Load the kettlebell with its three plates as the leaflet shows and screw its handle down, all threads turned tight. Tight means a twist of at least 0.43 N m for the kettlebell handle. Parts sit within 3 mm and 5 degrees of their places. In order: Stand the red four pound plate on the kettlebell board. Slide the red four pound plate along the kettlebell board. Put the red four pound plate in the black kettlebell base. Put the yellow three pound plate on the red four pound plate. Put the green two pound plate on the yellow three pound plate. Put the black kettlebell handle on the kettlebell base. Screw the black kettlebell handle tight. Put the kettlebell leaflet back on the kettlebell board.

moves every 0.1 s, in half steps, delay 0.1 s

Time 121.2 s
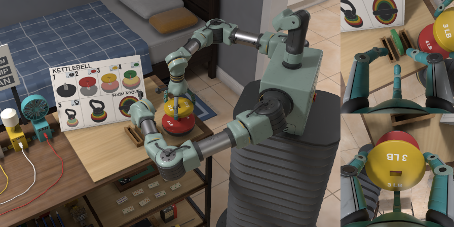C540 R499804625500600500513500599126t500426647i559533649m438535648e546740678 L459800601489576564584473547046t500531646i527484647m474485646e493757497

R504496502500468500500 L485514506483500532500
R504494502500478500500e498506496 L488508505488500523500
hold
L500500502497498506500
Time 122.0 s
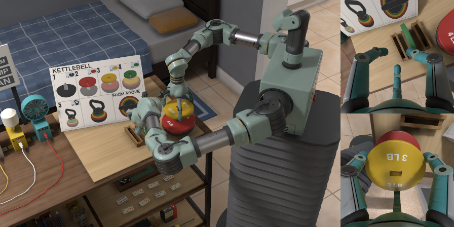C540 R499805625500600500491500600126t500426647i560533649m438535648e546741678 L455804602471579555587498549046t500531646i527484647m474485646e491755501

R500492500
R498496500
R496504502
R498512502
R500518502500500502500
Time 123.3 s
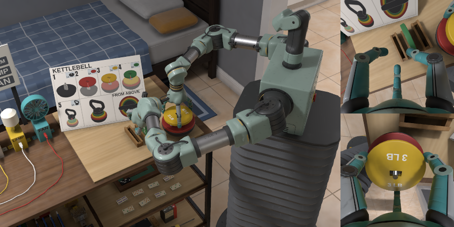C540 R498815626500600500491500600126t500426647i560533649m438535648e546747677 L455804602471579555587497549046t500531646i527484647m474485646e491755501

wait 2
R504494500t499537502m543466496
R504500500
R504510500
R502518502
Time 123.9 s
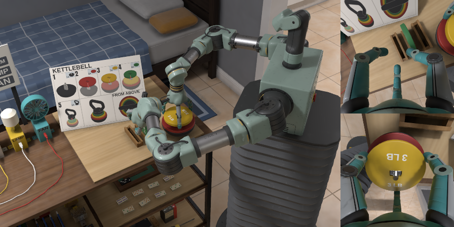C540 R498817625500600500491500600126t500426647i560533649m438535648e546748677 L455804602471579555587497550046t500531646i527484647m474485646e491755501

R502518502
R502512502
R504504500
hold
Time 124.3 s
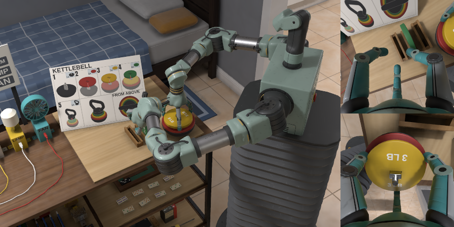C540 R498819625500600501491499600126t500426647i559533649m438535648e545750677 L455803601471579555587497550046t500531646i527484647m474485646e491755501

hold
R504504502t499527503i473482500m535476500
Rt500509502i491494501m511491502
Rt500499500i501500500m499500500
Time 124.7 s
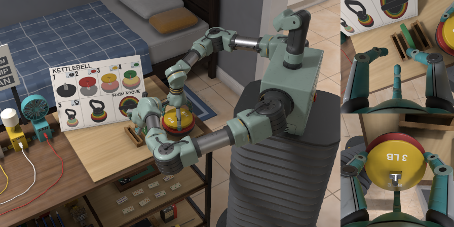C540 R498819625500600501491499600126t500426647i560533649m438535648e545750676 L455804602471579555587497549046t500531646i527484647m474485646e491755502

Rt500498500i502501500m498501500
Rt500497500i503501501m498502501
Rt500498500i502501501m498501501
Ri502501501
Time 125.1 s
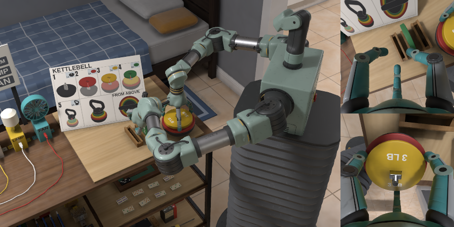C540 R497820625499600500491500600133t500423647i562535649m434537648e545750677 L455804602471579555587497549046t500531646i527484647m474485646e491755502

Rt500499500
R504502502
R504492502
R506480501i501500499 L504496502
R508456503498502500500 L513498507
R515432506498506500500i501501499m501500499 L524502514
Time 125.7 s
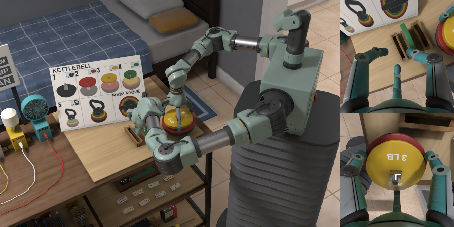C540 R497819625499600500491500600136t500421647i564535649m434537648e545749677 L455804602471579555587497550046t500531646i527484647m474485646e491755502

R528414515498514502500i502502499m500501499 L537508524500502500500
R543408524498522502500i503503499 L546516533
R562414536496530502500i503503499m498502499 L536528540
R577422542496538504500t500501500i502502499 L521540544
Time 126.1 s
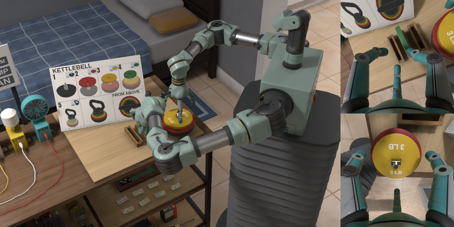C540 R500809627498600500495500600136t500421647i565536648m434537648e548742681 L458805604471579555587497549046t500531646i527484647m474485646e491757503

R586428549496544504500i501501499 L499548544
R588432549496546504500 L487554544
R581438546496542504500 L480556540
R572446539496536504500e562490554 L480554536
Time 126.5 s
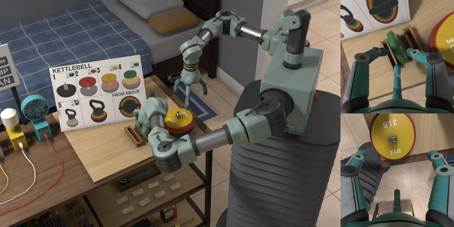C540 R513795635495600498520503598139t500422647i567539647m433538647e558736693 L460813612472579555587497549046t500531646i527484647m474485646e491762510

R555458528496528502500e546496537 L485544530
R540470520498520500500 L490532521
L495516513
R510490503500504500500
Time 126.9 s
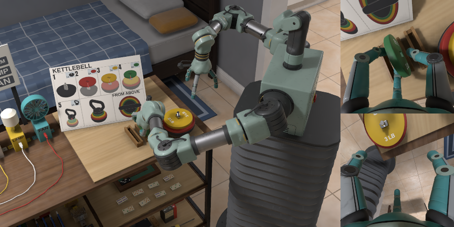C540 R523787640492600497538506592139t500422647i567539647m433538647e567735700 L457821617472579555587497549046t500531646i527484647m474485646e491767517

L500500500
hold
hold
hold
hold
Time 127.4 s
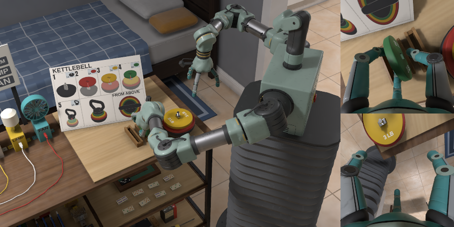C540 R524786641492600497539506592139t500422647i567539647m433538647e568734701 L457822618472579555587497549046t500531646i527484647m474485646e491767518

hold
R500498498 L502498498
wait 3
L502496498
hold
hold
Rt500504500i496498500m504498500 Lt500495500i495503500m504502500
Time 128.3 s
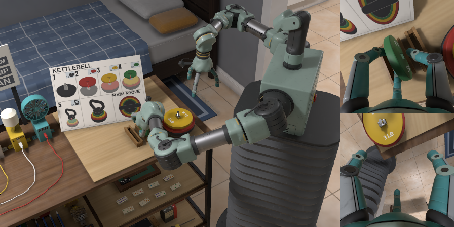C540 R524786641492600497539506592139t500422647i567539647m433538647e567734701 L457822618472579555587497549046t500531646i527484647m474485646e491767517

hold
Rt500504500
Rt500500499m500501500 Lt500495500i495503500m504502500
Rt500506501i491495502m509495502 L502498500i495503500m504502500
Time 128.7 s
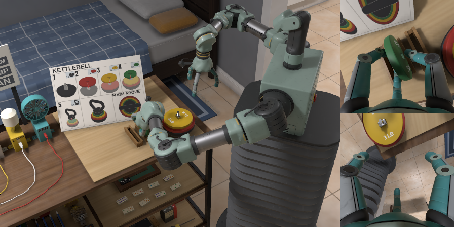C540 R524786641492600497539506592130t500427647i563537647m437536647e567734701 L457822618472579555587497549037t500527646i523487647m477487646e491767517

Rt500501500i499499500m501499500 Lt500495500i495503500m504502500
Rt500505501i492495501m508495501 Lt500495500i495503500m504502500
Rt500513501i483490501m516490501 Li495503500m504502500
Rt500499499i503502499m497502499 Lt500495500i495503500m504502500
